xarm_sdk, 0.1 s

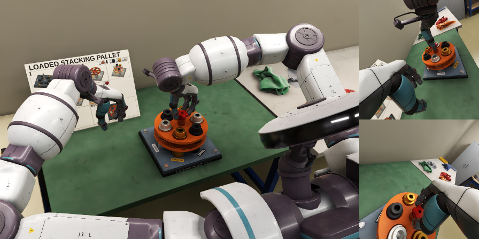R 680 63 180, 1 0 -100, 40 -92 0, 35, tips 23 28 153, 34 84 155, 9 82 155. L 691 330 193, 0 -1 -100, -57 82 -1, 47, tips 22 -25 153, 34 -91 154, 9 -92 155. Base. Camera -185 485 921, 70 -34 -63, -37 -92 8
right.set_servo_cartesian([680.4, 62.5, 179.9, 179.8, -0.4, 23.3])
right.set_gripper_position(249)
right.move_thumb(22.7, 27.7, 152.6)
right.move_index(34.4, 83.8, 155.3)
right.move_middle(8.6, 82.1, 154.7)
left.set_servo_cartesian([691.4, 330.5, 192.9, -179.7, -0.3, -145.5])
left.set_gripper_position(333)
left.move_thumb(21.7, -24.6, 153.2)
left.move_index(33.7, -91.4, 154.3)
left.move_middle(9.1, -91.7, 154.7)
base.move(0.0, 0.0, 0.0)

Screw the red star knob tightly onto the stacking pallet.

right.set_servo_cartesian([677.3, 66.2, 178.9, 179.9, 0.1, 11.3])
right.set_gripper_position(142)
right.move_thumb(23.5, 56.6, 144.5)
right.move_index(31.2, 62.0, 148.8)
right.move_middle(7.8, 64.4, 147.8)
left.set_servo_cartesian([690.4, 331.2, 193.7, -179.5, -0.3, -145.5])
left.set_gripper_position(335)
left.move_thumb(21.8, -23.9, 153.3)
left.move_index(33.3, -91.2, 154.3)
left.move_middle(9.1, -91.7, 154.8)
base.move(0.2, 0.1, 0.0)
